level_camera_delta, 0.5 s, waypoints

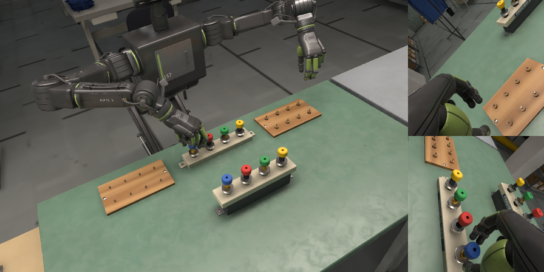R -105 663 704, -1 100 0, 99 1 -16, 34, tips 15 22 124, 24 72 126, 7 71 126, -10 40 66, -22 39 59. L 302 593 951, 0 100 0, -21 0 98, 37, tips 16 -21 124, 23 -73 126, 6 -73 125, -10 -40 66, -21 -39 59. Base. Camera 743, -7 67 74, 100 10 0

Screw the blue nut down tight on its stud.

R501501500501390500500t500500500i501501500m500500500r500500500l501500499 L500500500500500500501t500500500i500499500m499500500r500500500l500500500 B500500500
